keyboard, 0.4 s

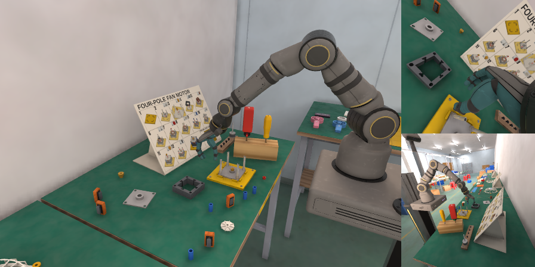R 32 476 877, 15 98 -10, -83 18 53, 42, tips 13 9 104, 18 64 105, 4 62 105. Base. Camera 577, 0 40 92, 100 -1 0

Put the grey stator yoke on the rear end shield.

> a50 f17 s18 k3 e2 l5 x14 thumb 0 4 0 index 0 -2 0 middle 0 -2 0
